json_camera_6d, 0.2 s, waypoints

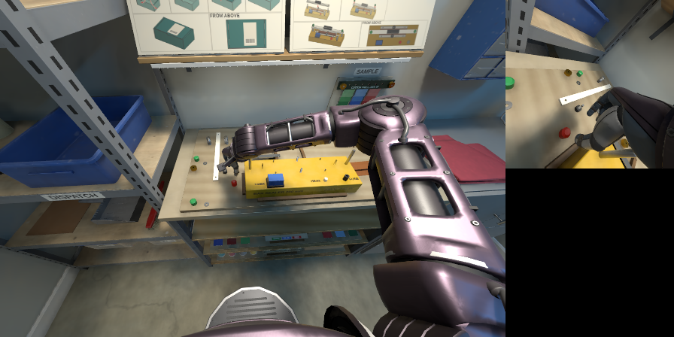R -71 0 578, 1 66 75, -55 -62 55, 22, tips 12 14 104, 13 62 105, 5 36 62, -8 34 56, -18 33 50. Base. Camera 543, 0 -66 -75
{"arm": {"position": [-0.071, 0.000, 0.578], "rotation": [-0.834, 0.420, -0.358, -0.552, -0.623, 0.554], "gripper": 0.022, "thumb": [0.012, 0.014, 0.104], "index": [0.013, 0.062, 0.105], "middle": [0.005, 0.036, 0.062], "ring": [-0.008, 0.034, 0.056], "little": [-0.018, 0.033, 0.050]}, "base": [0.000, 0.000, 0.000]}

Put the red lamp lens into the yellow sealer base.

{"arm": {"position": [-0.072, 0.015, 0.595], "rotation": [-0.831, 0.416, -0.368, -0.556, -0.623, 0.551], "gripper": 0.022, "thumb": [0.012, 0.016, 0.104], "index": [0.013, 0.063, 0.105], "middle": [0.005, 0.037, 0.062], "ring": [-0.008, 0.034, 0.055], "little": [-0.018, 0.033, 0.049]}, "base": [0.000, 0.000, 0.000]}
